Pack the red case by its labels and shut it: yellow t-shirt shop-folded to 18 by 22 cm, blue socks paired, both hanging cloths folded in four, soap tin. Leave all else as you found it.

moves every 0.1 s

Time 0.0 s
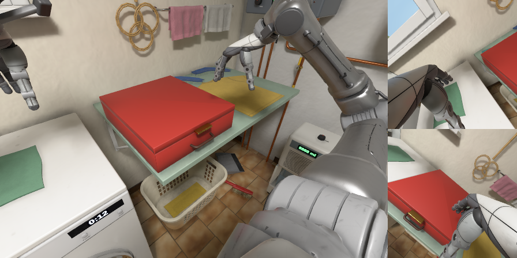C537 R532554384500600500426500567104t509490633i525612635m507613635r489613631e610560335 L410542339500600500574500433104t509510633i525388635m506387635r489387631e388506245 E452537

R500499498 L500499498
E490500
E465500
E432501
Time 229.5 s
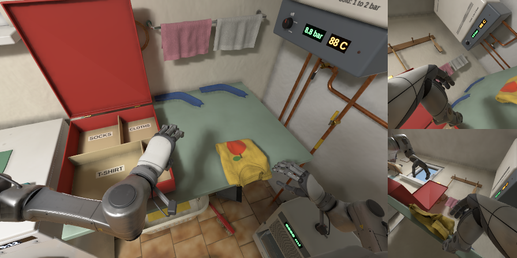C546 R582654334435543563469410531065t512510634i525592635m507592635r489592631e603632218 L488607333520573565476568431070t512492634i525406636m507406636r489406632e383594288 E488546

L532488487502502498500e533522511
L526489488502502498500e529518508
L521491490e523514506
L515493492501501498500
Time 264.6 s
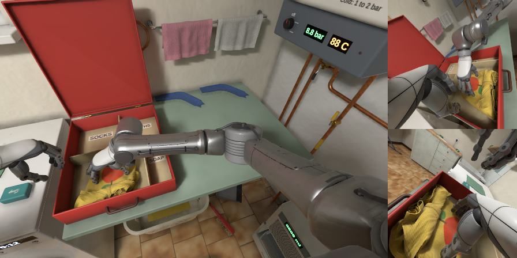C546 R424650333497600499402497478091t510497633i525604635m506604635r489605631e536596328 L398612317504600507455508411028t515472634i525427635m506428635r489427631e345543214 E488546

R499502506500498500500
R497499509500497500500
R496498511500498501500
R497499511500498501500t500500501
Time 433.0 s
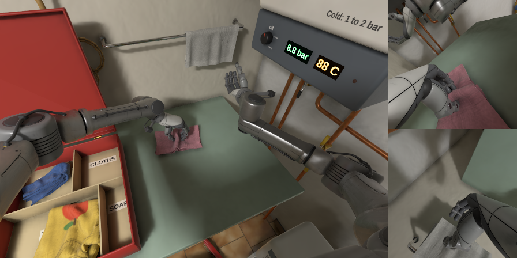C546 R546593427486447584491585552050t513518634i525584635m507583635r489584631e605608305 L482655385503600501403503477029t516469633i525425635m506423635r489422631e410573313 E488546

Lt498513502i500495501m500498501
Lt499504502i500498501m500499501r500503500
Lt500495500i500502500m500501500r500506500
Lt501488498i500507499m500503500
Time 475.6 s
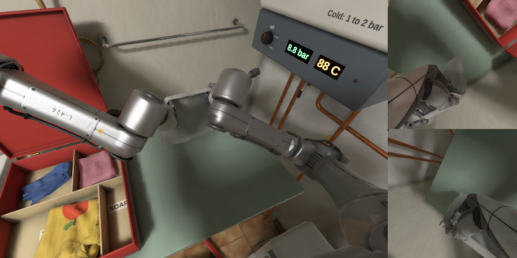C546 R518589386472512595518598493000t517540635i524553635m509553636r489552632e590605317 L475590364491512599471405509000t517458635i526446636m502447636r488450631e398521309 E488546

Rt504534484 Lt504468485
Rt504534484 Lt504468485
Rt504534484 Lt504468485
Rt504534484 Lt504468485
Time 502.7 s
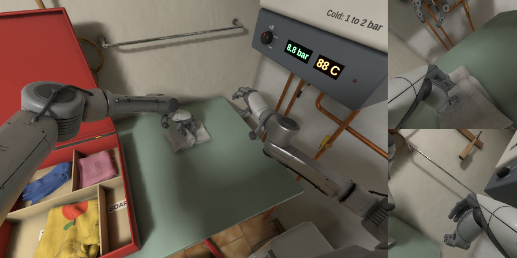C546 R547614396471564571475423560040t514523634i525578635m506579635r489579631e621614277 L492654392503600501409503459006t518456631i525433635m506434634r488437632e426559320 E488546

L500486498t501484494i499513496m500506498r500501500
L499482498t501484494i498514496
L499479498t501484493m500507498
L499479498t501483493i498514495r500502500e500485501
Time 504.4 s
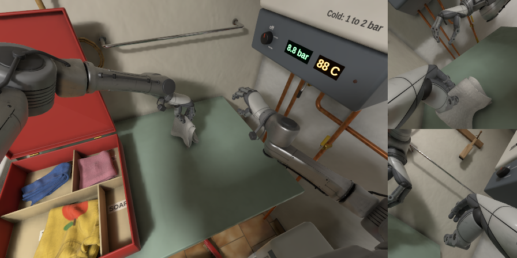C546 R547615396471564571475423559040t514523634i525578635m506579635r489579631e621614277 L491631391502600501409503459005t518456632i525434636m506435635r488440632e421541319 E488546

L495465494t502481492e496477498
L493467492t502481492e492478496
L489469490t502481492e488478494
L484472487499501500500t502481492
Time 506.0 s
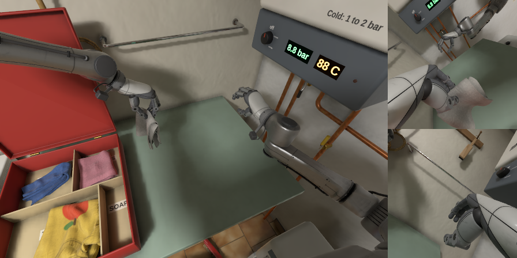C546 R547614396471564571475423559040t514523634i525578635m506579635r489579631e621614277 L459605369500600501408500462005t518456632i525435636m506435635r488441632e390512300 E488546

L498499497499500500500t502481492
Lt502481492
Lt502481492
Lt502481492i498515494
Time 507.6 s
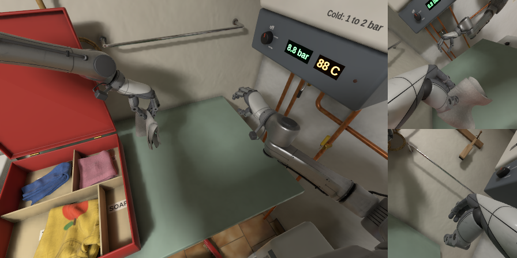C546 R547614396471564571475423559040t514523634i525578635m506579635r489579631e621614277 L459605369500600500408500462005t518456632i525435635m506435635r488441632e389512300 E488546

L495499496t502481492
L481498490t502481492
L468497484t502481492e477500482
L462497480t502481492
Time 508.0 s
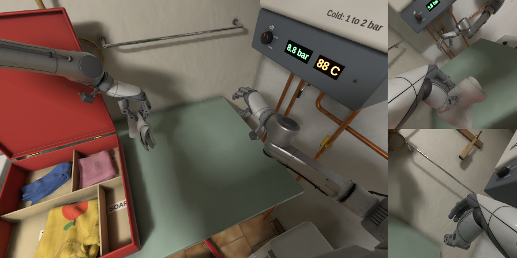C546 R547614396471564571475423559040t514523634i525578635m506579635r489579631e621614277 L450605365500600500408500462005t518456632i525435635m506435635r488441632e383512295 E488546

L462497480t502481492
L464498481t502481492
L464498482t502481492e477504476
L463499482t502481492e479504476
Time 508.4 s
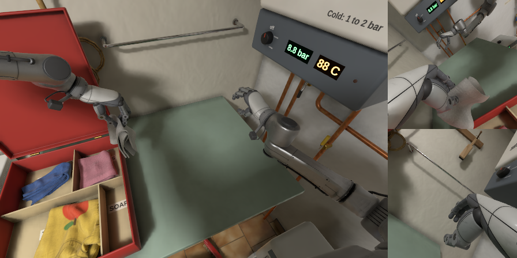C546 R548614396471564571475423559040t514523634i525578635m506579635r489579631e621614277 L434604357500600500408500462005t518456632i525435635m506435635r488441632e372512284 E488546

L464499482t502481492e479506476
L464499481t502481492e480507476
L463499482t502481492e482506476
L463500482t502481492e484507477
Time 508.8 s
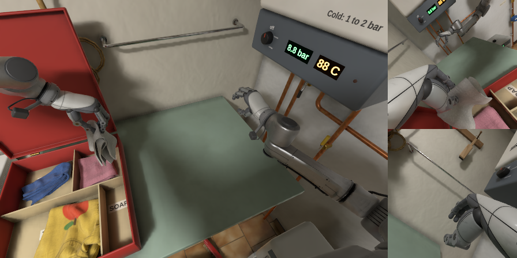C546 R548614396471564571475423559040t514523634i525578635m506579635r489579631e621614278 L418604350500600500408500462005t518456632i525435635m506435635r488441632e363515273 E488546

L464500483499500501500t502481492e486506478
L464501483499500502500t502481492e489503480
L464501483499500503500t502481492
L465502483t502481492
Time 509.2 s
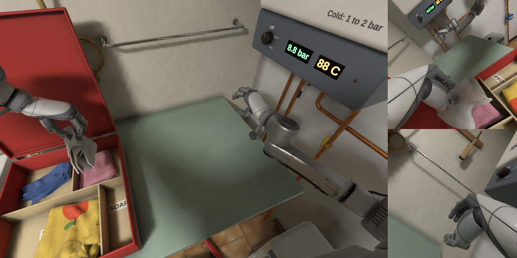C546 R548614396471564571475423559040t514523634i525578635m506579635r489579631e621614278 L402605343498600500408498462005t518456632i525435635m506435635r488441632e357516262 E488546

L465504483499500502500t502480492
L464505483498500503500t502480492
L465507484498500503500t502480492
L466511484498500504500t502481492e496504491
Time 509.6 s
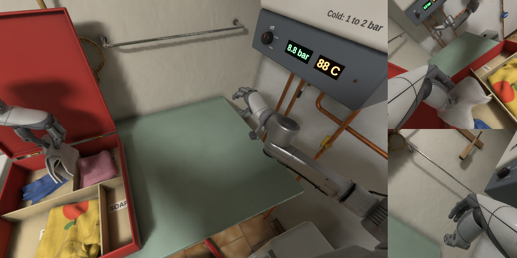C546 R548614397471564571475423559040t514523634i525578635m506579635r489579631e621614278 L387608337494600498408494462005t518456633i525435635m506435635r488441632e353519254 E488546

L469515486498500505500t502480492e498502496
L476520488498500506500t502480492m500508497
L481524491497500506500t502480492
L487522493498501505500t502480492
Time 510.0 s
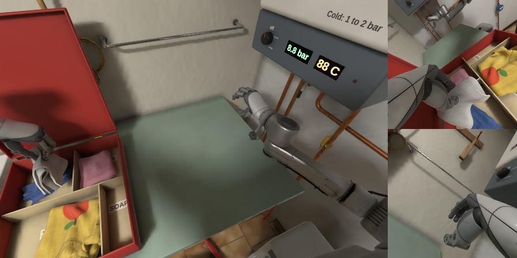C546 R548614397471564571475423559040t514523634i525578635m506579635r489579631e621614278 L376617332487599494409485462005t518456633i525435635m506435635r488441632e352521253 E488546

L492516495499501504500t502480491
L497507497t502480491i498515495
Lt502480491
Lt502480491
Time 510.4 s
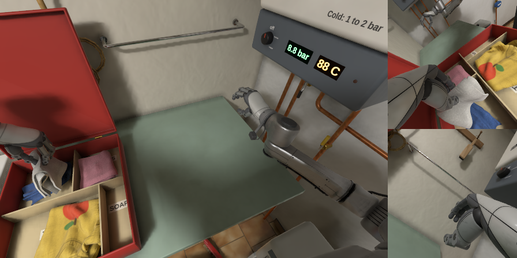C546 R548614397471564571475423559040t514523634i525578635m506579635r489579631e621614278 L375621331484599494409483463005t517457633i525435636m506435635r488441632e352522253 E488546

Lt502480491i498516494r500501500
Lt502479491m500508497
Lt502479491
L501499500t502479491
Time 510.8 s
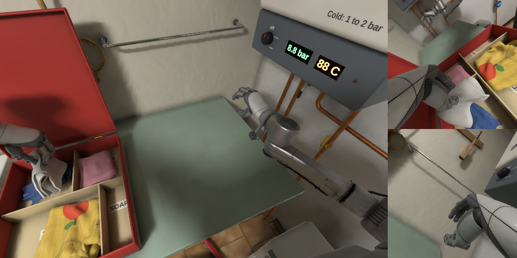C546 R548614397471564571475423559040t514523634i525578635m506579635r489579631e621614278 L375621332484599494409483463005t517457633i525435636m506436635r489441632e352522253 E488546

Lt502479491
Lt502479491
L501499499t502479491
Lt502479491
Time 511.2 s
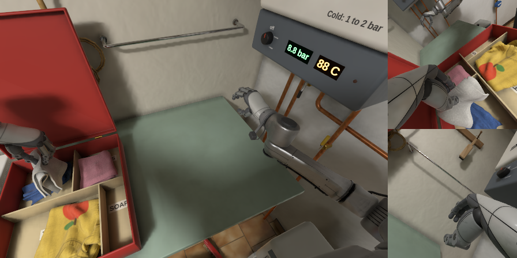C546 R548614397471564571475423559040t514523634i525578635m506579635r489579631e621614278 L375621332484599494409483463005t517457633i525435636m506436635r489441632e352522254 E488546

Lt502479491
Lt502479491
Lt502479491
Lt502479491
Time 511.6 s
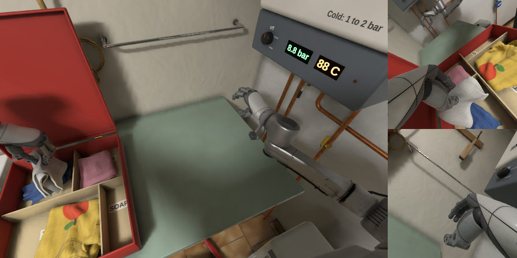C546 R548614397471564571475423559040t514523634i525578635m506579635r489579631e621614278 L375621332484599494409483463005t517457633i525435636m506436635r489441632e352522254 E488546

Lt502479491
Lt502479491
Lt502479491
Lt502479491
Lt502479491
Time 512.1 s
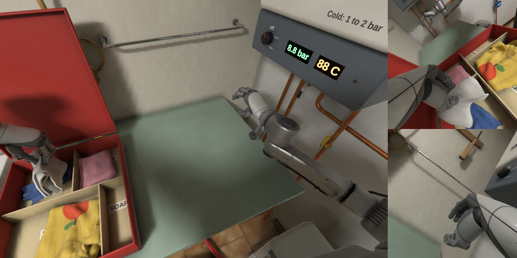C546 R548614397471564571475423559040t514523634i525578635m506579635r489579631e621614278 L375621332484599494409483463005t517457633i525435636m506436635r489441632e352522254 E488546

L506501501499500502500t502479491
L513504504498500503500t502479491
L518505507498500504500t502479491e508496520
L518506508499500505500t502479491
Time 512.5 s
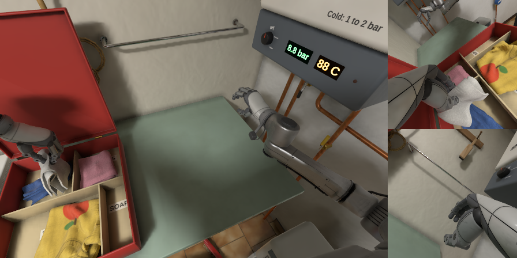C546 R548614397471564571475424559040t514523634i525578635m506579635r489579631e621614278 L380623334480598491410478463005t517457633i525435635m506436635r489441632e354521258 E488546

L518506507499500505500t502479491
L518507506498500504500t502479491
L517508506499500503500t502479491
L516508506500500502500t502479491
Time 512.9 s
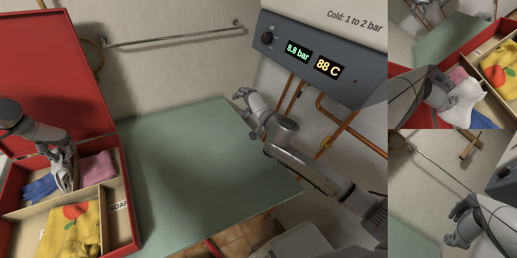C546 R548614396471564571475423559040t514523634i525578635m506579635r489579631e621614278 L387626337474596489411472463005t517457633i525435635m506436635r489441632e357521266 E488546

L516508506500500502500t502479491
L516509506t502479491e510502520
L515509506499500501500t502479491
L515509506499500501500t502479491
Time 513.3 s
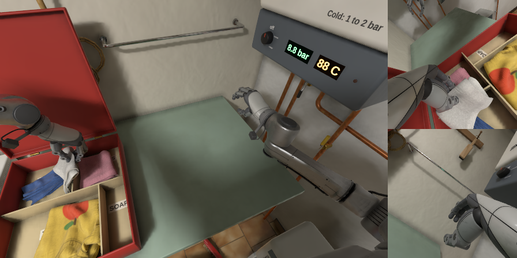C546 R548614396471564571475423560040t514523634i525578635m506579635r489579631e621614278 L393630340472595488412470464005t517457633i525435635m506436635r489441632e361521273 E488546

L515509505500500500500t502479491
L514509505502500498500t502479491
L514509505503500496500t502479491
L514510505502500495500t502479491
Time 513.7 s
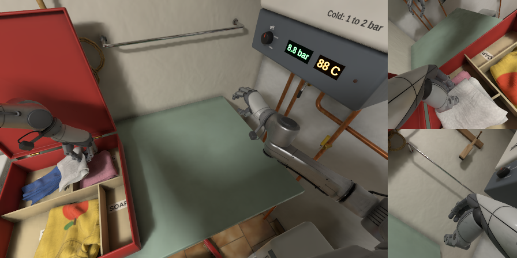C546 R548614396471564571475423559040t514523634i525578635m506579635r489579631e621614278 L400635343476596490411474463005t517457633i525435635m506435636r489441632e363524277 E488546

L514510505502500495500t502479491
L514510506502501496500t502479491
L514510505502500496500t502479491e504510509
L515509505503500495500t502479491e503512508
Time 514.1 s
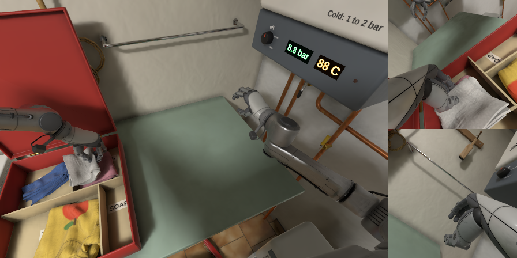C546 R548614396471564571475424560040t514523634i525578635m506579635r489579631e621614277 L406639346482598492409480462005t517457633i525435636m506435636r489441632e364528281 E488546

L514509504503500494500t502479491e500515504
L513509504503500493500t502479491e499517503
L513509505503500493500t502479491
L512508505503500493500t502479491
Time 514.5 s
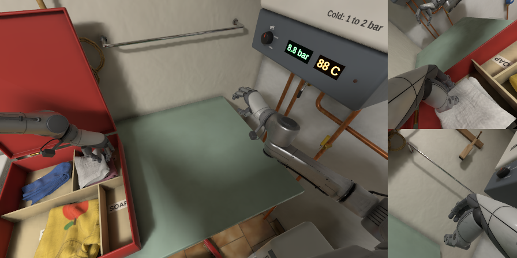C546 R548614396471564571475423559040t514523634i525578635m506579635r489579631e621614278 L412644348491600496408491462005t518456633i526435636m506435636r489441632e364534282 E488546

L511507504503500494500t502480491
L508505502502500496500t502480491
L505503501501500498500t502480491m500509496
L502500500501500499500t502480492
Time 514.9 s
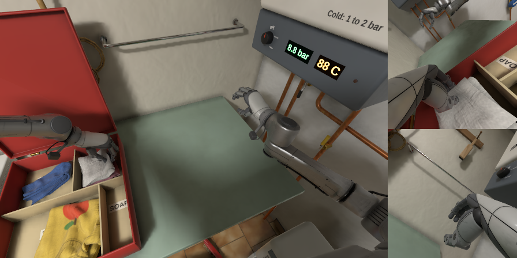C546 R548614396471564571475423559040t514523634i525578635m506579635r489579631e621614278 L415646350496600499408496462005t518456632i526435636m507435636r489441632e363539282 E488546

Lt502480492
Lt502480492
L501500498t502480491
Lt501484493i497514495m500507496r500499500
L501500499t500494498i498509497m500505498r500497500
L500500499t498507501i499500499m500499499r500492499
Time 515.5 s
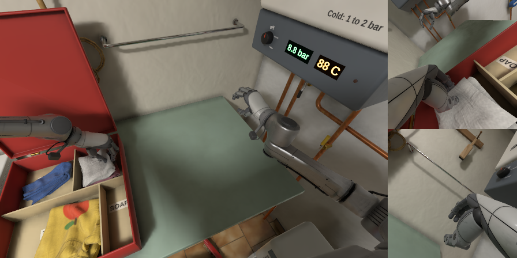C546 R548614396471564571475423559040t514523634i525578635m506579635r489579631e621614278 L415646350497600499408497462006t517457633i525434636m507435636r488440632e363539282 E488546

Lt498513502i500495500m500494500r500492499
Lt497515501i500494499m499493499r500491500
L500500499t499508502i500499500m500497500r500498500
L500499499t499508501i500499500m500495500r500497500
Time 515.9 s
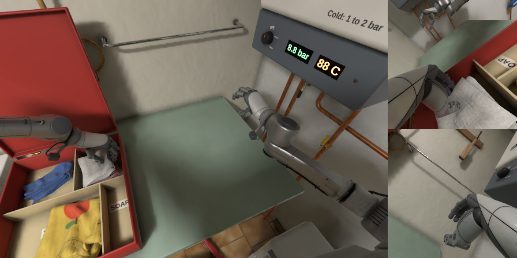C546 R548614396471564571475423559040t514523634i525578635m506579635r489579631e621614278 L415646350497600499408497462022t515469634i525430635m506432635r488431631e363540282 E488546

L499498499t499509500i500497500m500492500r500495500
Lt498511500i500495500m500489500r500493500
L499498498t499509499m499490500
L500496498m500492500
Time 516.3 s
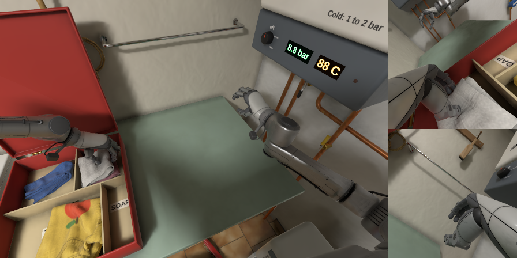C546 R548614396471564571475423559040t514523634i525578635m506579635r489579631e621614278 L414646349497600499408497462038t514478634i525425636m506423635r488425631e363540281 E488546

L501493499m500494500
L501491499t501491499i500504499m500501500r500504500
L500490499t502480497i499509498m500507499r500505500
L499490499t503472494i499513497m500510499
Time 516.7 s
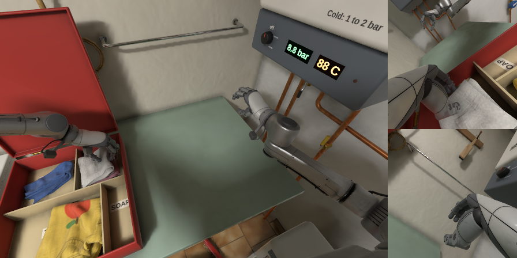C546 R547614396471564571475423559040t514523634i525578635m506579635r489579631e621614278 L414642349497600499408496462023t516467632i524431634m506424634r488429631e362538280 E488546

L499491499t502478494i499511497m500508499
L500487498t500489497r500502500e500494499
L500482497t499499501i500503500r500504500e499489496
L499479496t498503502i500501501m500500501e499488496
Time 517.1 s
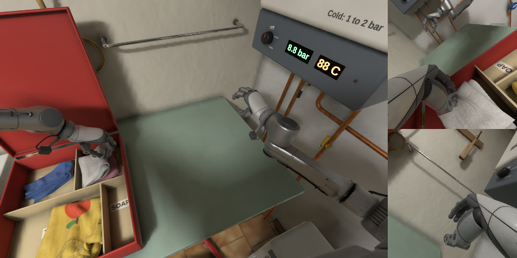C546 R548614396471564571475423559040t514523634i525578635m506579635r489579631e621614277 L414636349497600499408497462008t518457631i524435634m506430634r488432631e361534279 E488546

L499479496t498505502i500500501r500504500
L499480495t498505502m500501501r500503500
L498480493500499499500t499504501r500503500
L497480491500498498500t499503501
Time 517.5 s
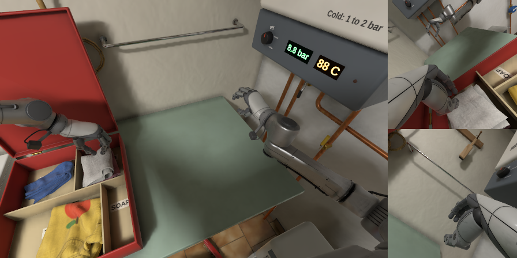C546 R547614396471564571475423559040t514523634i525578635m506579635r489579631e621614277 L413628347498600499408497461014t516463633i524435635m506431635r488436631e360529274 E488546

L497480490501498498500t499507502i501494501m500498501r500493500
L497480490t498510501i501490501m500495500r500491500
L497480491500499499500r500491500e497490489
L498486493500499499500m500496500r500494500e498493492
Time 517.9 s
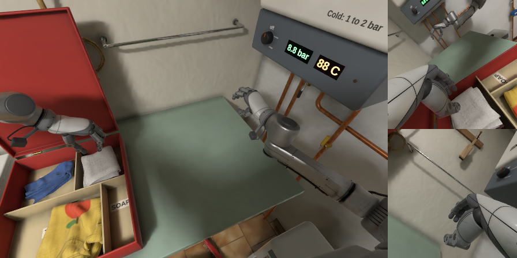C546 R548614397471564571475423559040t514523634i525578635m506579635r489579631e621614278 L412620344499600500409500459030t515472634i525426636m506426635r488427631e357524268 E488546

Lr500497500e499498497
hold
hold
hold
